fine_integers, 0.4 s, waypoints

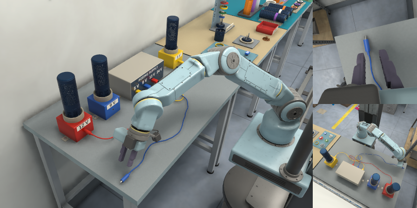R 376 650 69, 0 50 -87, 100 0 0, 25. Camera -22 1079 773, 45 -64 -63, -81 -59 3
37558,64974,6947,-19316,-19246,-5111,2452

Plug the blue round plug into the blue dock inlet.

36836,65056,5980,-19196,-19371,-5123,2453
